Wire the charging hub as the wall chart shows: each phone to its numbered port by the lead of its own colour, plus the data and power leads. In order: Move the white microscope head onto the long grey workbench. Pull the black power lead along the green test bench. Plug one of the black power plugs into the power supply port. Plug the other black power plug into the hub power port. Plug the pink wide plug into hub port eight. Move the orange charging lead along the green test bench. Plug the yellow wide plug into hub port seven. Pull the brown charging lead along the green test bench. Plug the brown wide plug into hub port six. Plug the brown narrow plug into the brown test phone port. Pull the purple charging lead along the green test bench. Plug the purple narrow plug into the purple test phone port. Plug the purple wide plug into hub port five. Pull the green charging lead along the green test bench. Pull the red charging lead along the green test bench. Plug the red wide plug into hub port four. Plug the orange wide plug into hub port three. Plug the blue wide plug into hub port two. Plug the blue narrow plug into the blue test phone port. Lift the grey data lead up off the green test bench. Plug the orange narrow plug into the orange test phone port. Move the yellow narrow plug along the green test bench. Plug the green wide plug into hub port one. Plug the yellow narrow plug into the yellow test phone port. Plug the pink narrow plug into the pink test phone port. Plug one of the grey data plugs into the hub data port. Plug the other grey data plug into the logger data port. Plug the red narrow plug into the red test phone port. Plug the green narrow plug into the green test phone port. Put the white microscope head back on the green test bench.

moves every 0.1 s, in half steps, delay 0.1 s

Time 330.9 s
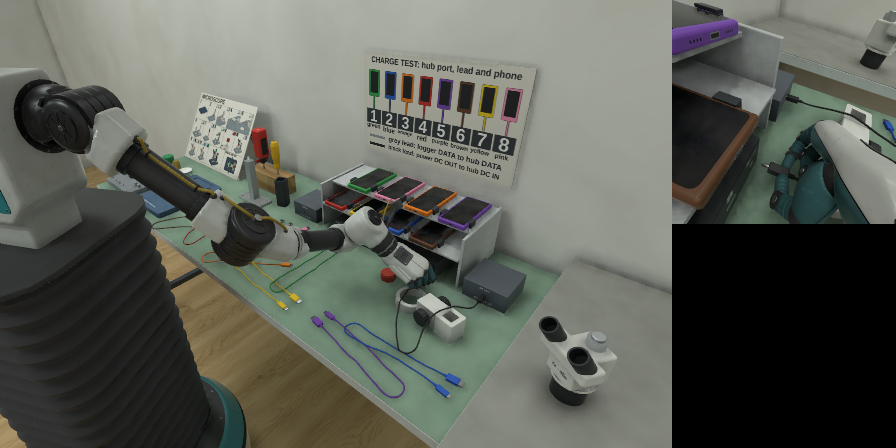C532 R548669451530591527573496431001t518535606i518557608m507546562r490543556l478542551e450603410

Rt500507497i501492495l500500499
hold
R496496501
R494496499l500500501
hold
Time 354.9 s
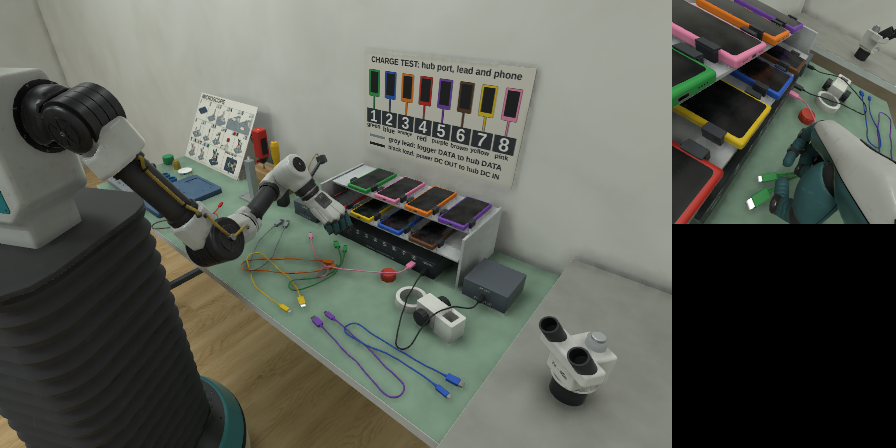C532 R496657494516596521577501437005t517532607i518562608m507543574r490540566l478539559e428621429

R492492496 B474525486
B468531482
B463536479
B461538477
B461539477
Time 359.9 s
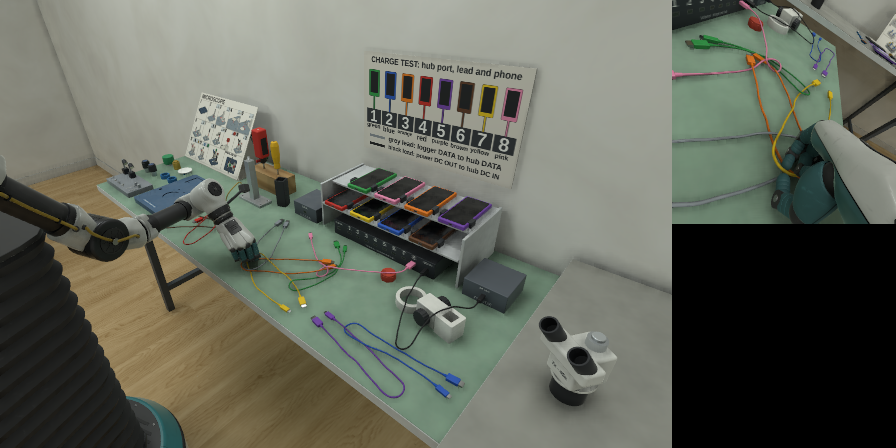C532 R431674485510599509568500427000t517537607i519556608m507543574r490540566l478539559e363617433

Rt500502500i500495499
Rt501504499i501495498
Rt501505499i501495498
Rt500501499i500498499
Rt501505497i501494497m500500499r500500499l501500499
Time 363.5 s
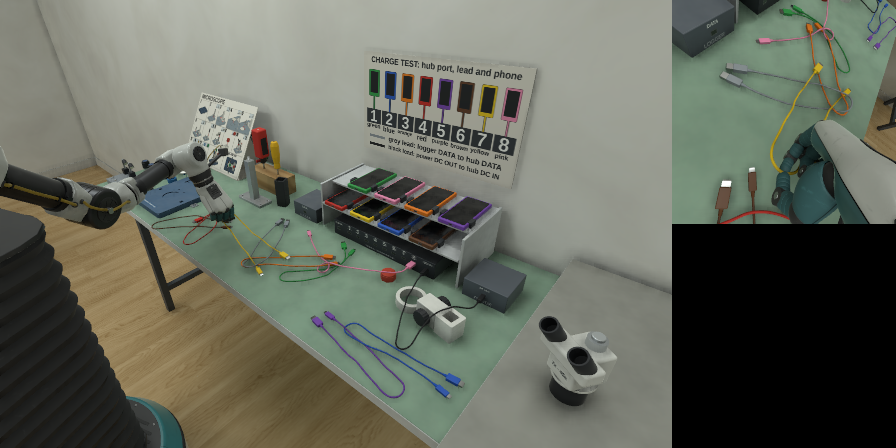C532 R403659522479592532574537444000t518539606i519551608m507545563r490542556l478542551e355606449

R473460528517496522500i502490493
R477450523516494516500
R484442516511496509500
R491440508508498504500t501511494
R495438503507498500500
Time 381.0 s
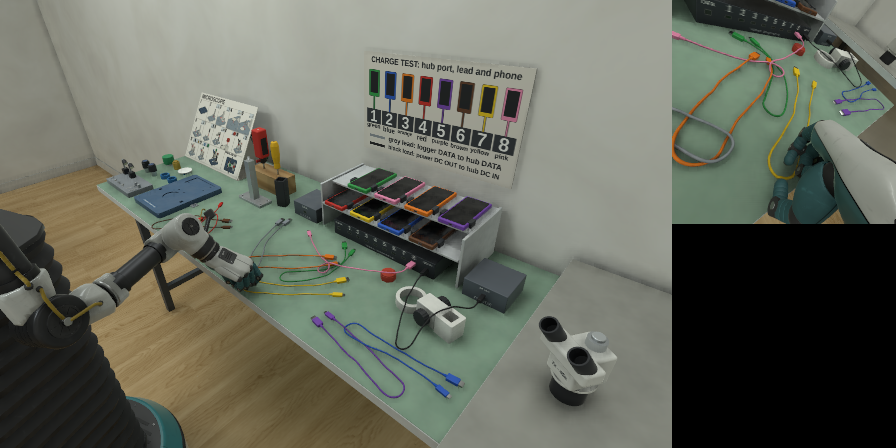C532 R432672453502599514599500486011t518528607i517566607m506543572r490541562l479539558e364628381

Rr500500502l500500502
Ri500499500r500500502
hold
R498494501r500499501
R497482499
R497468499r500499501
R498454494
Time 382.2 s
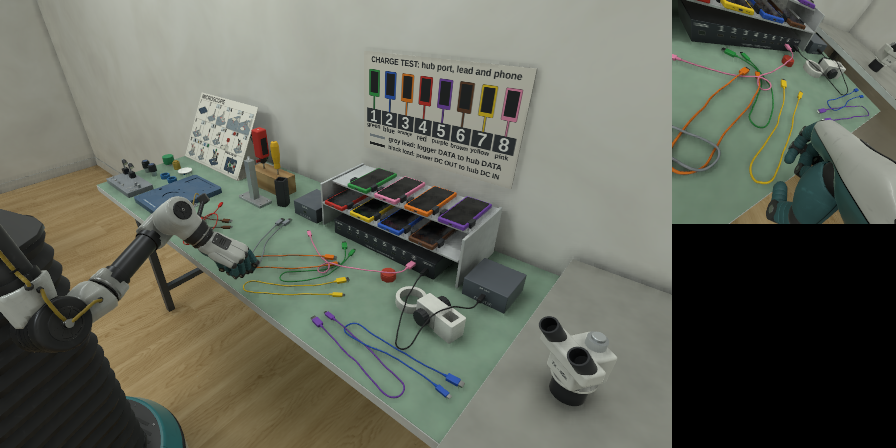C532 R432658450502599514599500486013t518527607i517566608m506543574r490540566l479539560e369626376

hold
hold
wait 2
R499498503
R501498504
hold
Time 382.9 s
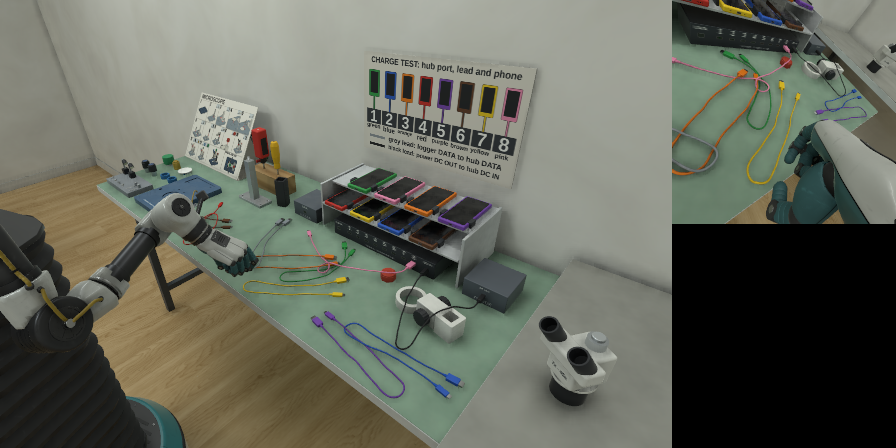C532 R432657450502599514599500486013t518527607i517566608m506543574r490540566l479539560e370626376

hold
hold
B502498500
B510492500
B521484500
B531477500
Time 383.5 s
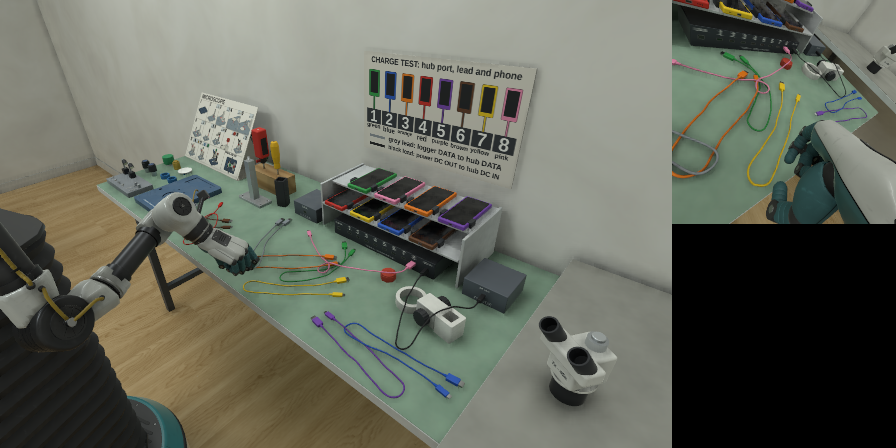C532 R433656451502599514599500486013t518527607i517566608m506543574r490540566l479539560e372626377

B538471500
B543467500
B545466500
B544467500
R494494499 B539470500
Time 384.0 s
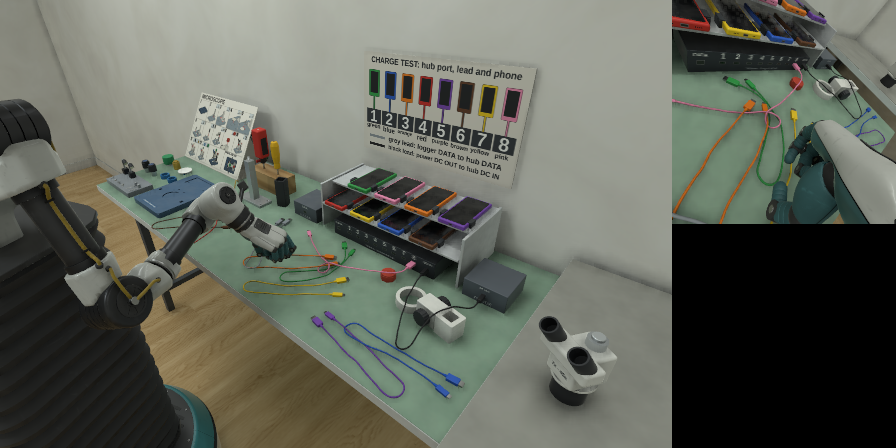C532 R457658464501599514599501486013t518527607i517566608m506543574r490540566l479539560e395626390

B533475500
B524482500
B514490500
hold
hold
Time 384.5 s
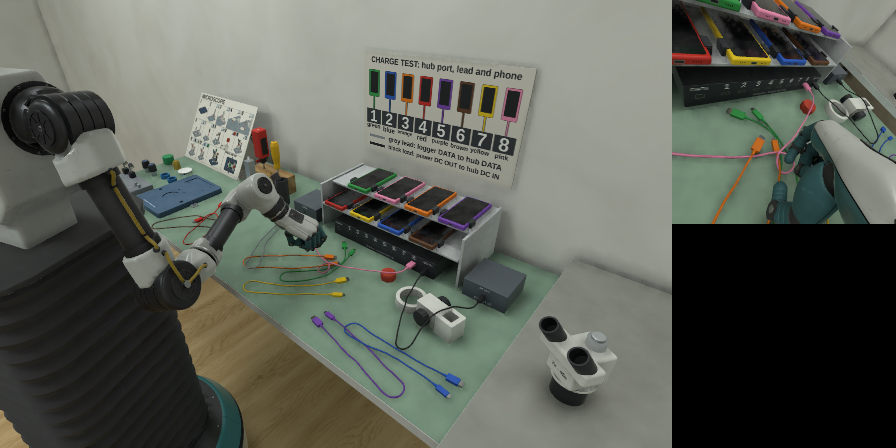C532 R474658474501599514599501486013t518527607i517566608m506543574r490540566l479539560e411626400

hold
hold
hold
hold
hold
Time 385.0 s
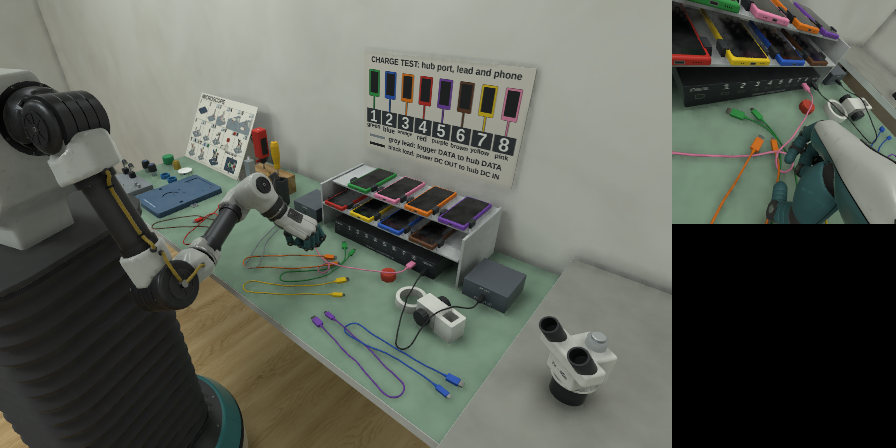C532 R473657474502599514599500486013t518527607i517566608m506543574r490540566l479539560e411626400

hold
hold
R504498488503514498500
R511500473508532497500
R517500465512548497500
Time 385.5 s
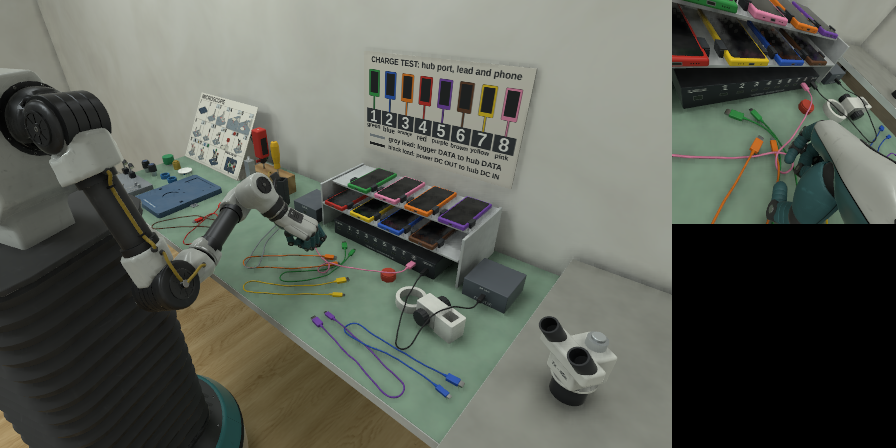C532 R474657473503599515598500482013t518527607i517566608m506543574r490540566l479539560e412626400

R519502461513558494500
R521504460512562492500
R521504462513562491500
R520504465511562488500
R518508466510562486500
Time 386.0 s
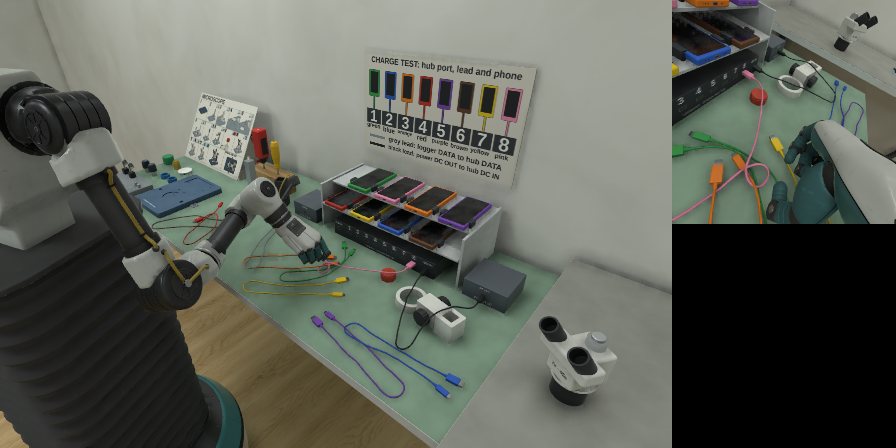C532 R480658463518596522576500435013t518527607i517566608m506543574r490540566l479539560e413625399

R518512469510562486500
R518516469507560486500
R515520476504550488500
R511524483502536492500
R504514492501518494500
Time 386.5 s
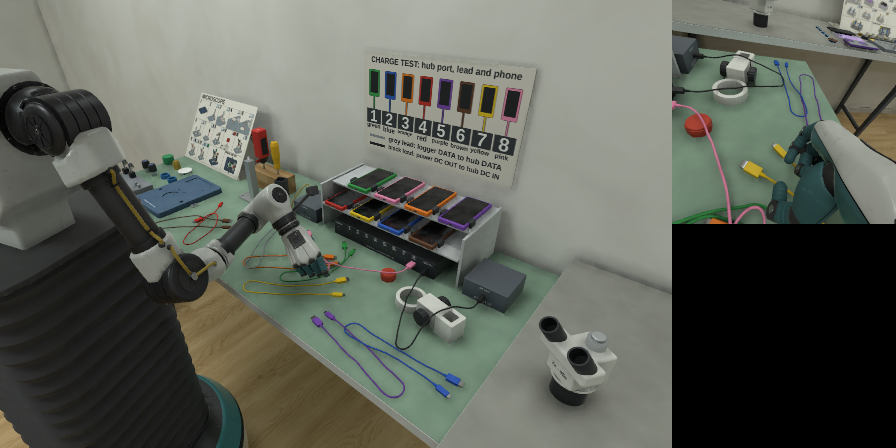C532 R486663454540591513532500405013t518527607i517566608m506543574r490540566l479539560e415626406

hold
R497496499500500500500
hold
R501498502
R516506506
R528514510
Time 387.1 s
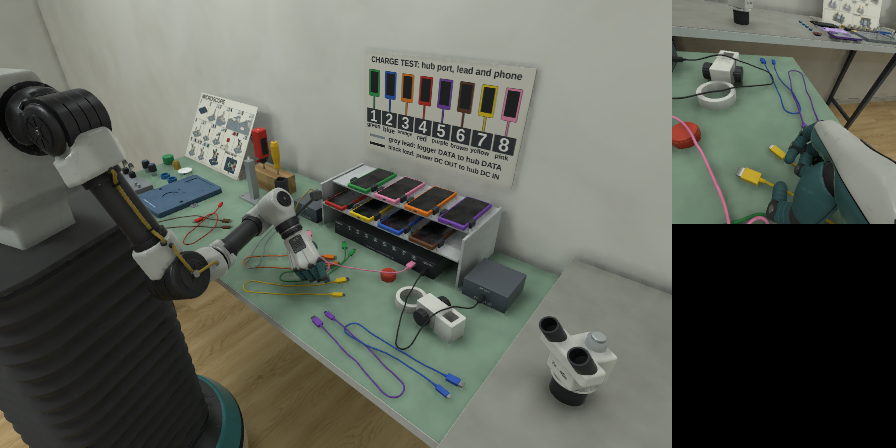C532 R487665453543590510524500403013t518527607i517566608m506543574r490540566l479539560e415626408

R534520511500502500500
R534524511
R522526507
R507526503
R498520501
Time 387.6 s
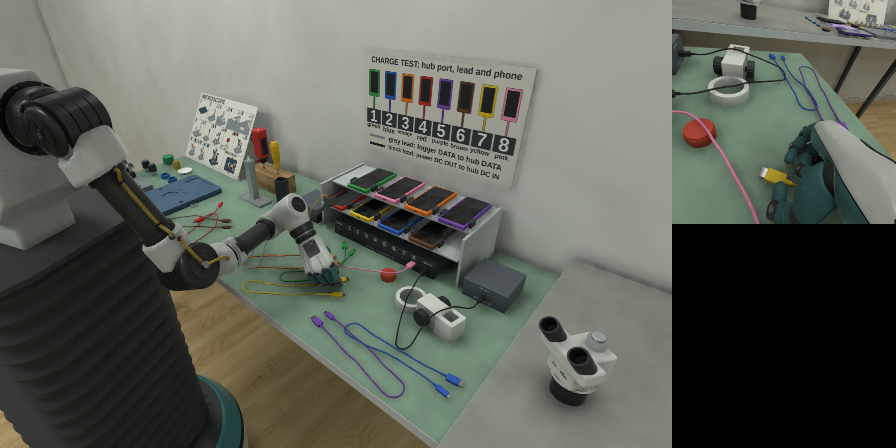C532 R496671455543590510523500403013t518527607i517566608m506543574r490540566l479539560e418625414

R497512499
R497504499
hold
Rt499500500
Rt499505500i500495500
hold
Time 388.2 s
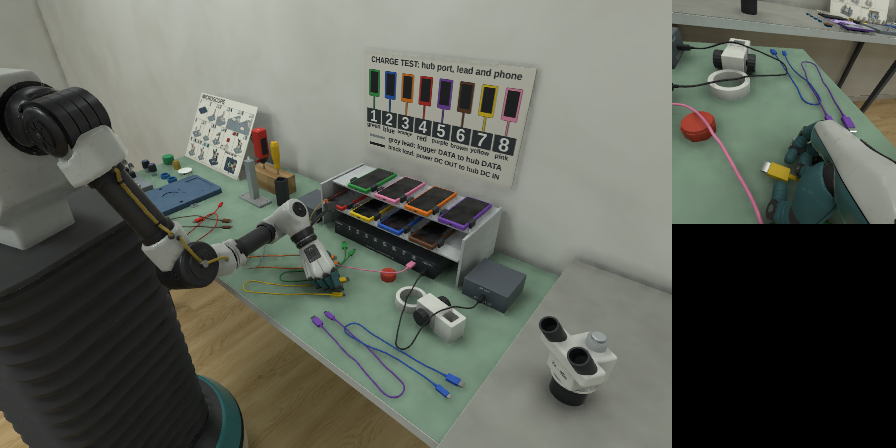C532 R496674456543590510523500403012t518527606i517566607m506543574r490540566l479539560e418625415

hold
Ri501495500
hold
Ri500500501
Rt500505498i500495497m500500499r500500499l500500499
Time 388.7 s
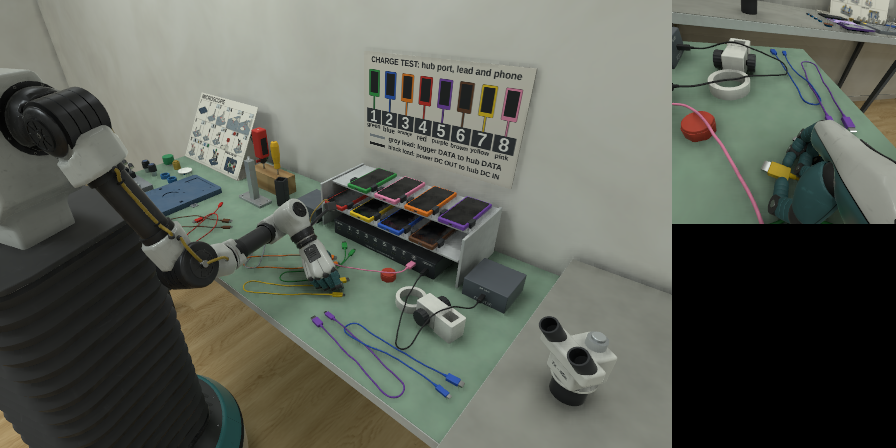C532 R496674456543590510523500403005t518532606i518560608m506543574r490540566l479539560e418625415

Rt501512494i502489493m500500497r500500497l500500497
R497502499t502516491i504485490l501500497
Ri503485491m500500497r500500497
R497496499t501518491i503483491m500500497r500500497l501501497
R497488499m500500497
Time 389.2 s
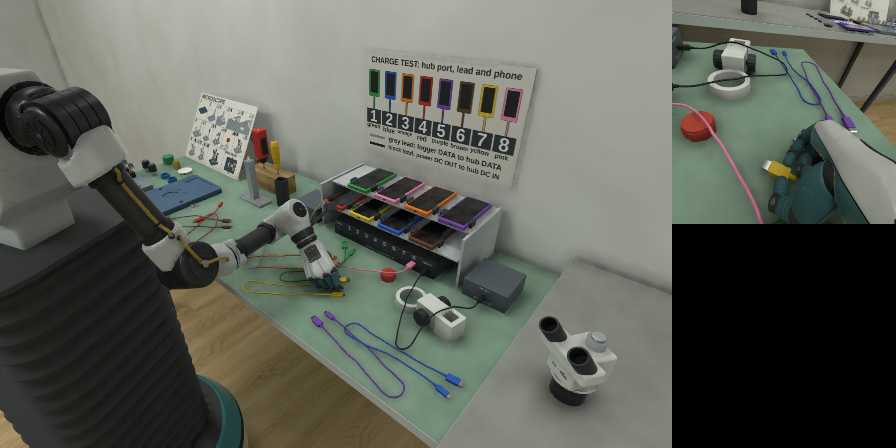C532 R496675456543590510523500403004t519533606i518560607m507543571r490540563l479539557e418625415

R497474499t500516492i502484491m500500497r500500497l500500498
R494456499t501511494i501488493m500500497r500501497l500500498
R494448499t501507496i500491495m500500497l500500498
R494448499m500500497r500501498l500501498
R496462501m500500497r500501498l500501498
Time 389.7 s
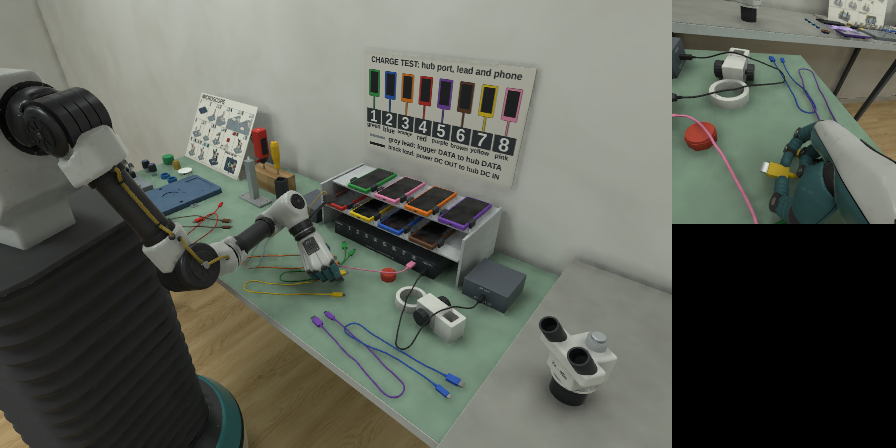C532 R495667455543590510523500403003t518533606i520559608m507544566r490541558l479540553e419624413

Rm500501498
Rr500501499l500501499
Rm500501499r499502499
R497496499
hold
hold
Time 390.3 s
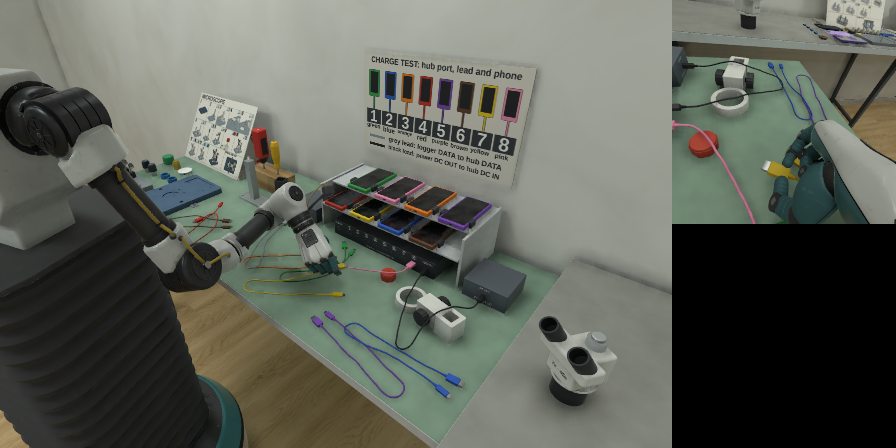C532 R494663455543590510523500403004t519533606i518559608m507545562r490543556l478542551e420624412

hold
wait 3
R510472501500496500500
R524452503500488500500
R546462508500478500500
R566484509500468500500
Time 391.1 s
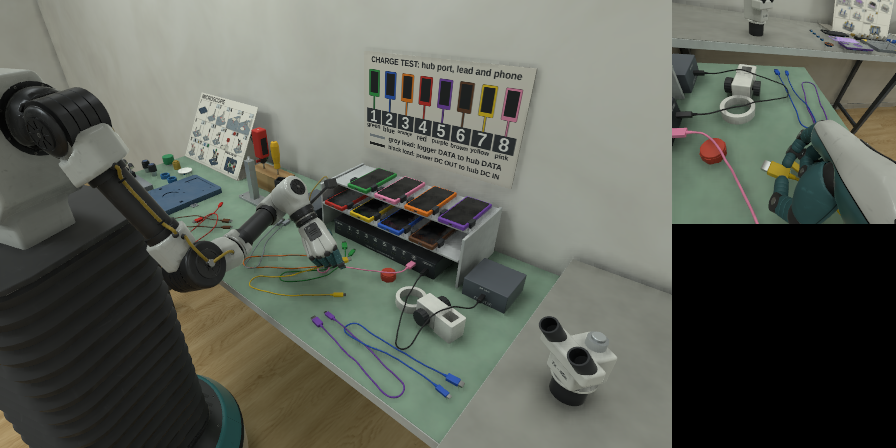C532 R498657456542590513529500404004t519533606i518559608m507545562r490543556l478542551e423622410

R576494509500462500500
R578496508500462500500t500509496i502490494
R578498508500462500500t500511495i502488493
R574504511502462499500t501513494i503487492
R574524513502464499500t501514492i503485490
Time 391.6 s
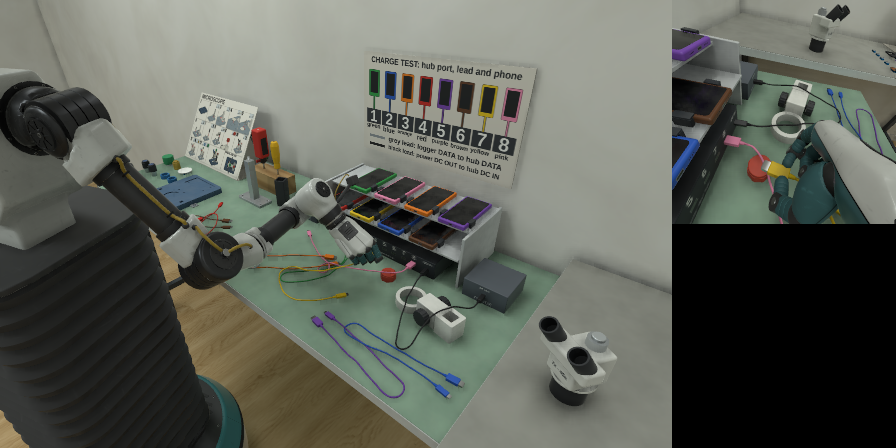C532 R519657459535590525559500420004t518533606i518559608m507545562r490543556l478542551e434615406

R569542517502470499500t501516491i502483489
R552552521500480500500t502517490i498483488
R530550521
R512530514
hold
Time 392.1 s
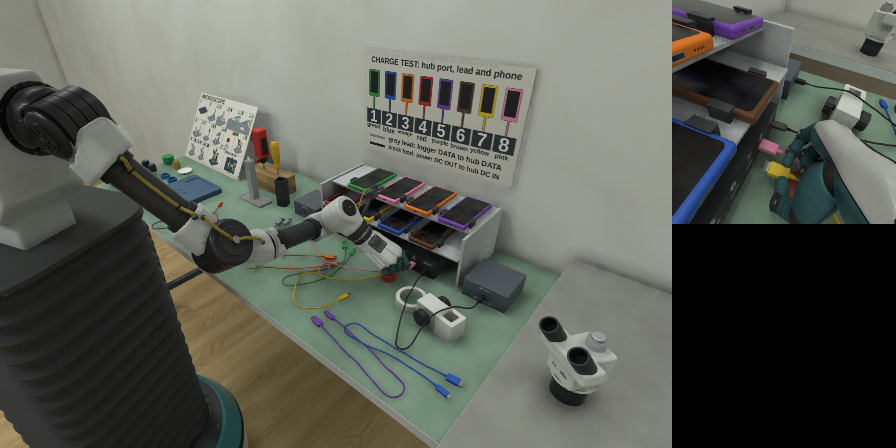C532 R533669464529590532573501432004t518533606i519559608m507545562r490543556l478542551e437613415

R498498501502500499500i503483489
Rt501513494i502487493l500500499
Rt501509496i502490495
Ri501490495
hold
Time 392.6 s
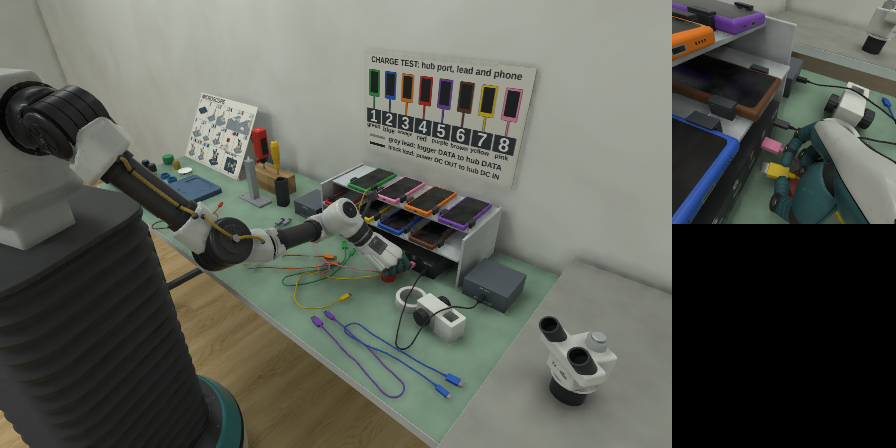C532 R533669464529590532573501432004t518533606i520559609m507545562r489543556l478542550e437613417

Rl501500501
hold
Rt501510495i502489494
Rt501513493i502486492
R498498504498508497500i502487493
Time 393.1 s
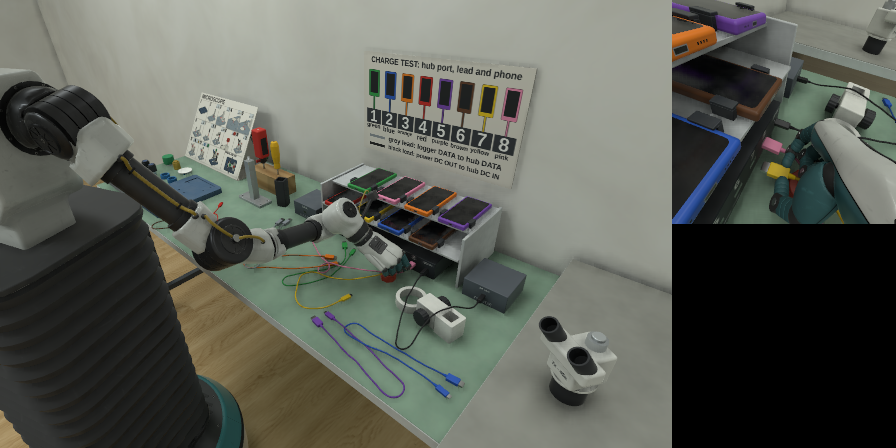C532 R533669464529590532573501432004t518533607i519559609m507545562r489543556l478542551e437613417

R502496511496518493500t501509496i501490495
R503496512497516495500
R505496511t501511494i501488493
R506496508t501509495i501490494
R504496507
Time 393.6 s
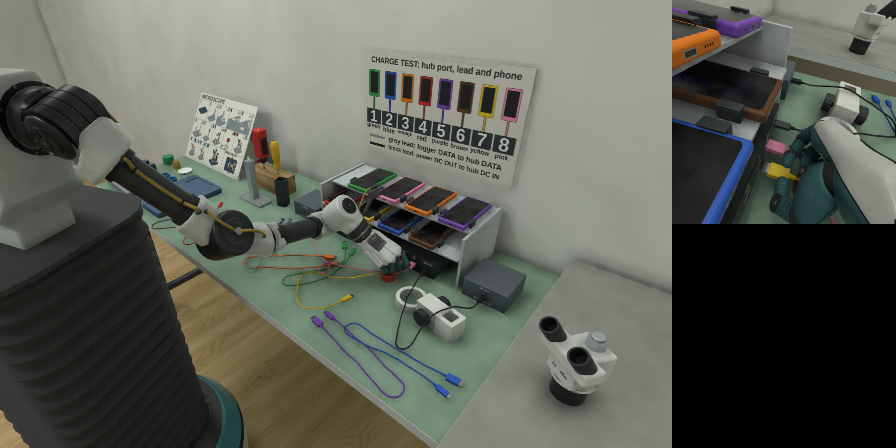C532 R535669466535590527567497426004t517533607i518559609m507545562r489543556l478542551e436613424

R503496505499502498500
R504494507498502497500t501510495i502489494
R504494507498502497500t502512494i503487493
Rt502514493i503485492
R502496506t503516492i503484490
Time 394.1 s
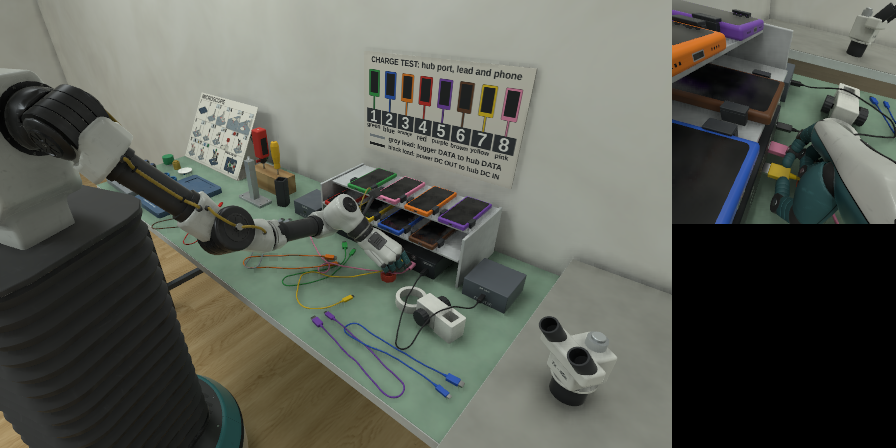C532 R536669467537590525565494424004t517533606i520559609m507545562r489543556l478542551e437612428

Rt503517491i502482489
Rt504519489i503481487
hold
hold
hold
hold
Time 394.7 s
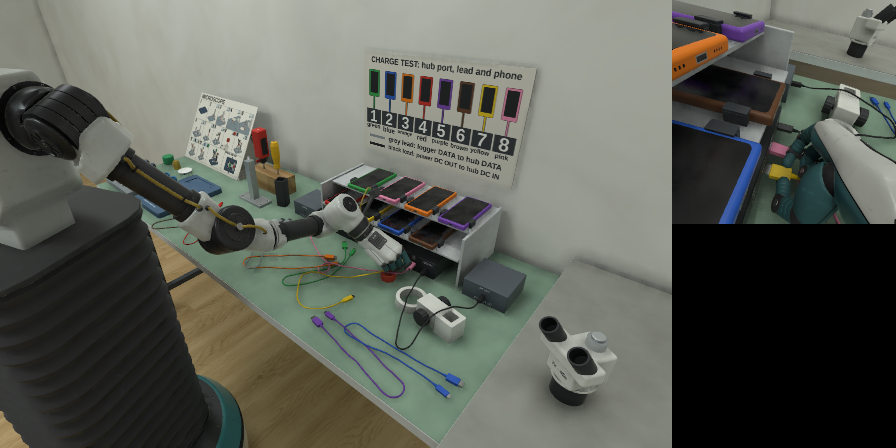C532 R536669467537590525565494425004t516533606i518559609m507545562r489543556l478542551e437612428

hold
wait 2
R496498498501500502500
R493498493505500504500
R489498488506500506500
R488494486505500504500t503515492i503484490
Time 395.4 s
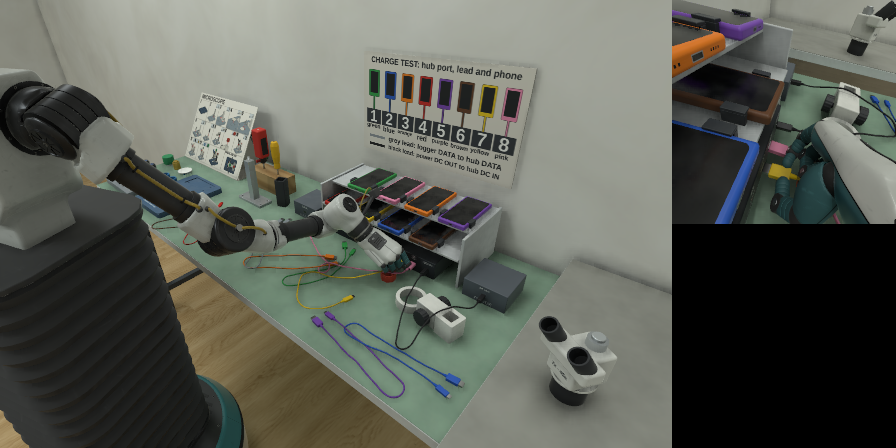C532 R535669467536590527565497424004t517533606i518559609m507545562r489543556l478542551e437613426

R491494489t502510495i502488493m500501499r500500499l500500499
R495496496501500502500t501509496i501490495
R497496499i502490494
Rm500500501l500500501
R497496499
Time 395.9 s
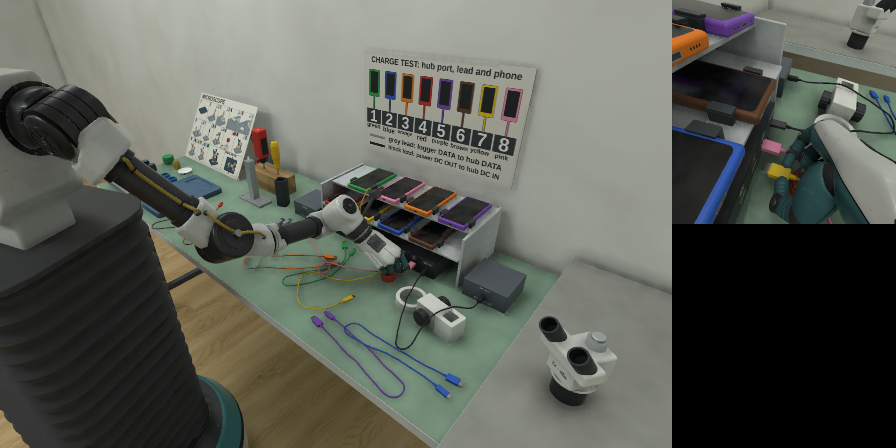C532 R534669465533590529565500424004t518533607i518559609m507546562r490543555l478542550e437613422

hold
hold
R499494503498490497500
R502494506496482493500
R504494507497486495500
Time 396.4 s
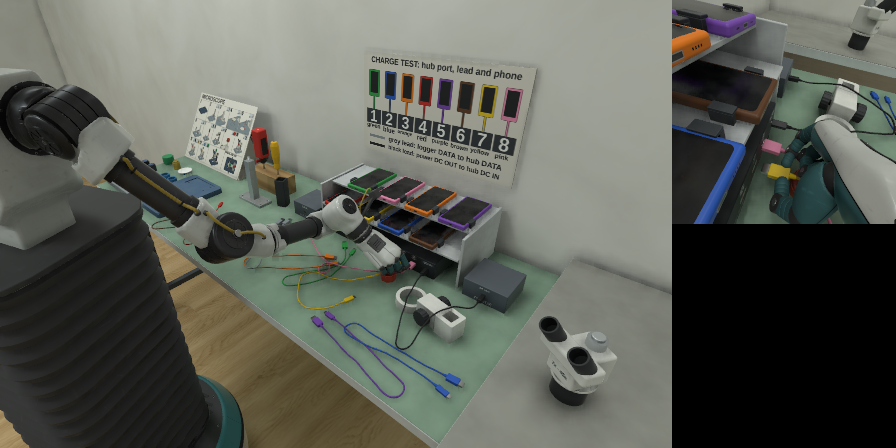C532 R534669465533590529567499426004t518533607i519559609m507546563r490543555l477542551e436613422

R506494508
R506494508
R503496508
R503498508499502498500r500500501l501500500
R503496508498504497500t501511495i501489494
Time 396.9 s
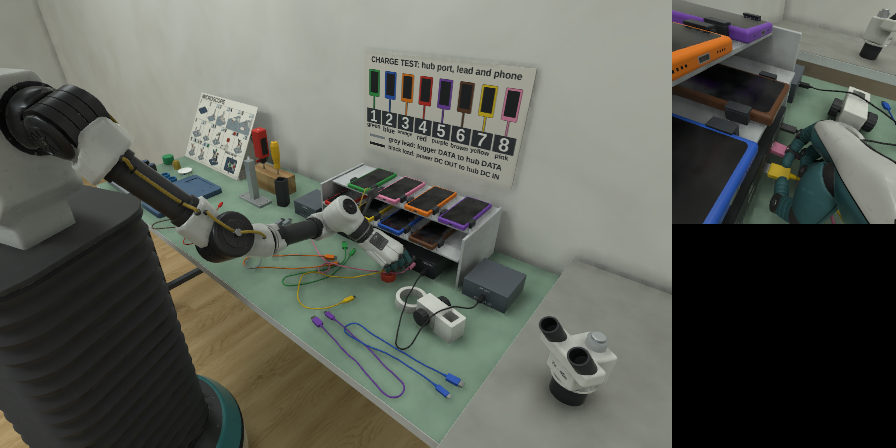C532 R536668467533589530572496430004t517533607i519559609m507546563r490543555l477542551e437613423

R503496508496508493500t502512494i502487493
R503494508492510491500t502514493i502485492
R503494512491512489500t503516492i502484490
R503494512492510488500t504517491i499483489
R502494511496506493500t506519490i501481487
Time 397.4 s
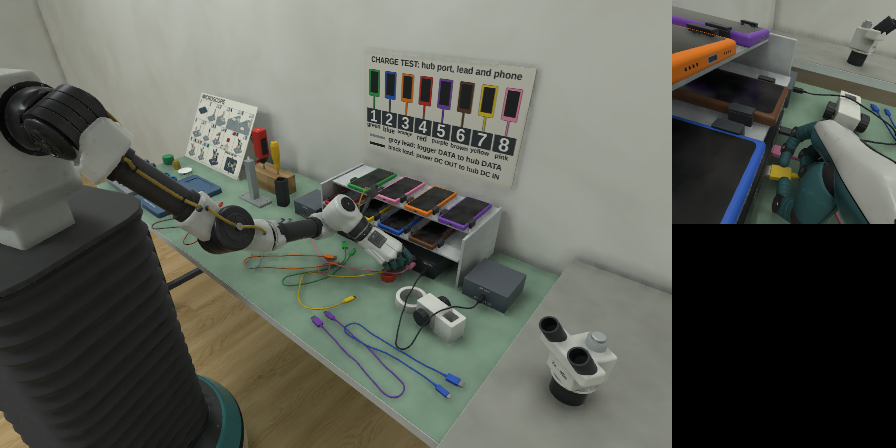C532 R537668468541589522566488426004t514534606i521559609m507546563r490543556l478542551e436612430

hold
hold
Ri504480486
hold
hold
